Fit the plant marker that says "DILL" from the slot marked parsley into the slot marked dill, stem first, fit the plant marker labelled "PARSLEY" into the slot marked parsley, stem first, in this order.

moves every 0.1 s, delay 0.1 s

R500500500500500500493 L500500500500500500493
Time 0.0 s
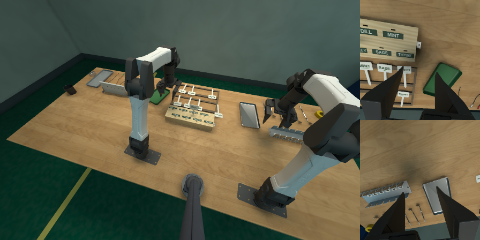C555 R618634334500600500406500535075 L479637386500600501406500534075

R497501503 L502499499500502499500
R492503507501499501493 L505498498501506498493
R483507516503498501500 L511497496502513496500
R471511526504496502493 L518495493504521494493
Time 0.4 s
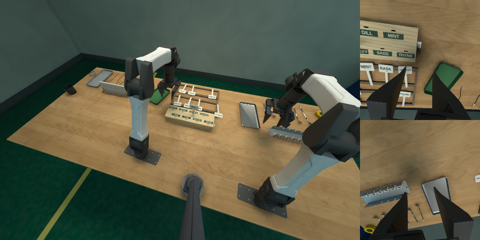C555 R614636337499600502406498533057 L481636385504600502410503544057

R462515534505495502500 L524493490505527492500
R458516538506495503493 L526491489505529491493
R456516540506495503500 L527491488505530490500
R455517541506495503493 L528491488505531490493
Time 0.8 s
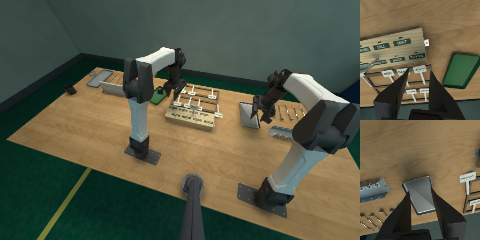C555 R601641350495600508404493527049 L490634381515599504430508571049

R455517540506495503500 L528491488505531490500
R454517540506495504493 L527491487505531490493
R454517540506494504500 L527491487505531490500
R454518540506494503494 L527491487506531490500
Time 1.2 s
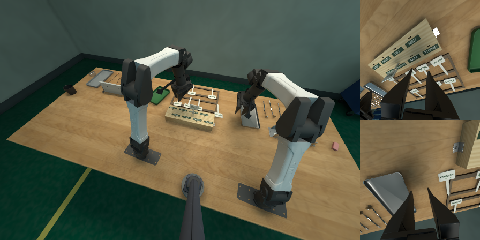C555 R584647365490598515403487519035 L500630377529596502464509593035

R456517539506495503500 L527491487506530490500
R457516539506495503500 L527491487505531490500
R464514532505496503500 L527491487505530490500
R474510523504497502500 L526491488505529491500
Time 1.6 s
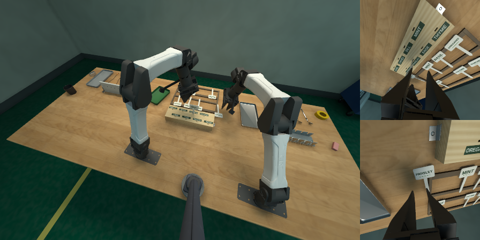C555 R569653378486597521402483512029 L510627372540591494503505600035

R484505514 L522493489504524492500
L516494492503518494500
R497501503 L510497495502511497500
hold
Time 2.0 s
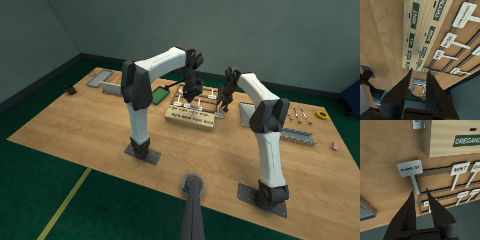C555 R565654382484596524402482510029 L516625369545588488528499596035

L501500499500502499500
L500500499
R499501500500500500494 L501500499500501500493
R500505502 L503503498
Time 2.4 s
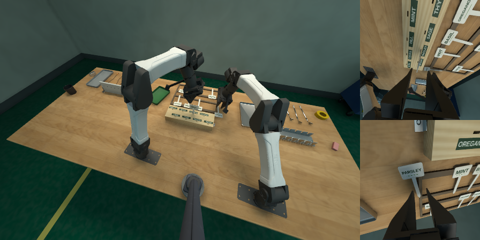C555 R565654381485596523402482510025 L517625369545588487529499596030

R503512504499501501500 L506508497500500499493
R503517504 L510514495
R503519504 L513518494500500499495
R502517503 L513520494501500499500
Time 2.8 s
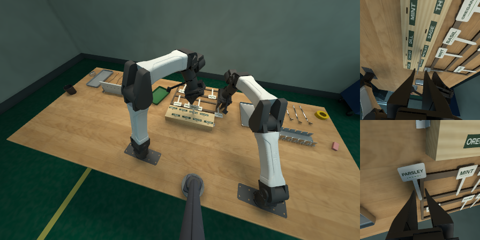C555 R566659383484596522402481511023 L520629367546588487530498595018

R501513502 L511519495
R501509500 L508517497
R500506499499500500500 L506513498500500500500
L504509499
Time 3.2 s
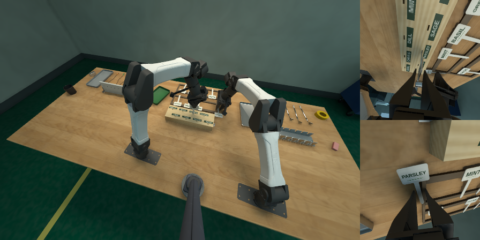C555 R566662383484596523402481511023 L523636365547588488530497595018

L502505500
hold
hold
R501504499499500499493 L500501500500500500493
R502505499
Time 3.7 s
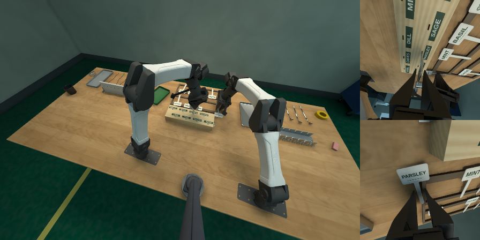C555 R566662383484596523402481511023 L524637365547587488530498595018

R504506499499500499493 L500501501500500500495
R503506499499500499500
R505505499499500498496 L501499500500500500497
R504498499 L500493500
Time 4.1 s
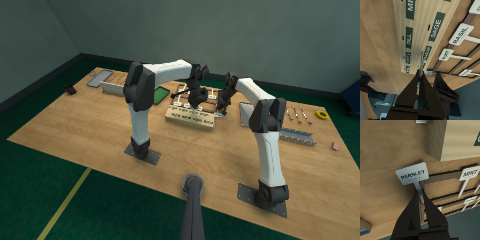C555 R565662384482596523403479511009 L524637365547588487530498595001

R504490500499500497497 L500485501
R500479499500501500500 L500476500
R493470498501502505497 L499470500500500500497
R481462493502504511500 L498472499
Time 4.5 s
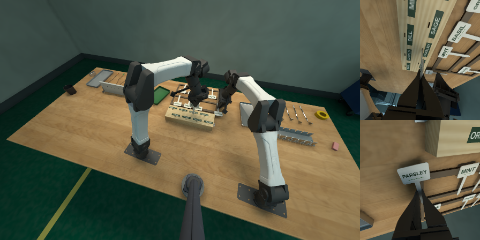C555 R565657383482596522403479512009 L524630366547587488530498595001

R472458489502507517500 L496477497
R468464479496509520500 L488482493500500500504
R466469473491509522500 L480485488
R468478466484509521500 L471491482
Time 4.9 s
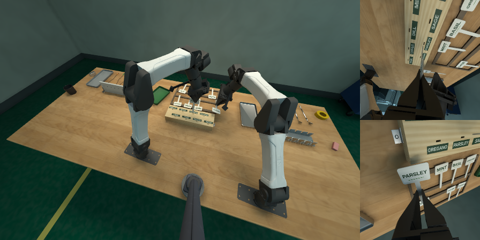C555 R555643378464590524411459520009 L521622364547588488530498595001

R471485461478510520500 L468499479
R473491458475510520500 L473506482
R474491458474510520500 L482509487
R475491460475509519500 L493510492500501499500
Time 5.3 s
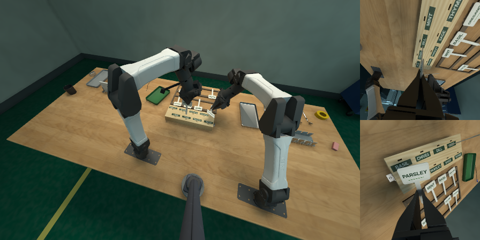C555 R544638364443582507428446543009 L511622357547588488530498596001

R477491465477508518500 L501509495
R481492472482507514500 L504508498
R486494481487505510500 L504506499
R493496490493503506500 L503503499
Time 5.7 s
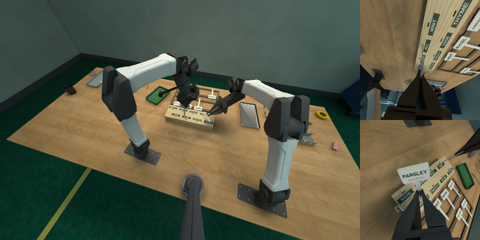C555 R537635352428569493444448564009 L510625355547587487530498595001

hold
hold
hold
L501502500
L502503500
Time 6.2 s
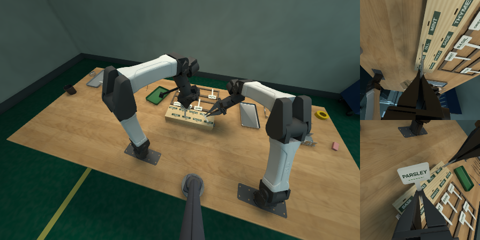C555 R535635350425566491447449567009 L511626355547587487531498595001

L503503500
L503503500
L502504500
L502504501
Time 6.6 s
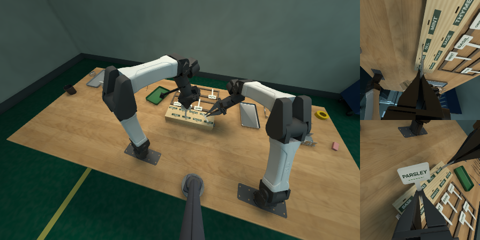C555 R535635350425566491447449567009 L512627355547587487531498595001

L502504501
L503503500
L502503499
L502503500
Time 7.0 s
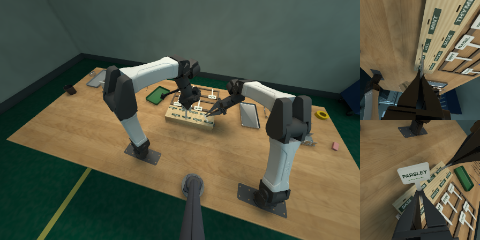C555 R535635350425566491447449567009 L513628355547587487530498595001

L501504500
L501504500
hold
hold
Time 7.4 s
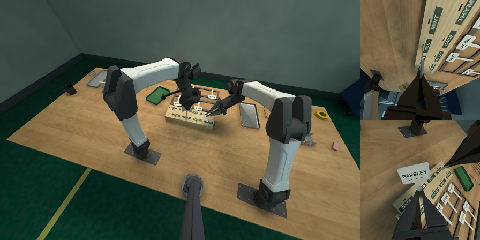C555 R535635350425566491447449567009 L513629355547587487531498595001

hold
L500502501500499500500
L500505501
L500509500501499501500
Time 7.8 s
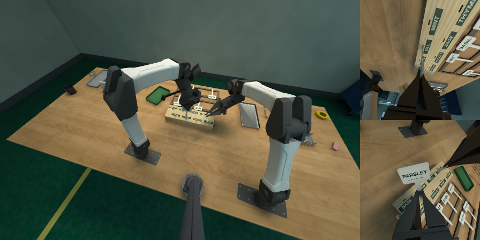C555 R535635350425566491447449567009 L512630355547588487530498595001

L500512500
L500514500
L500514500
L500513501
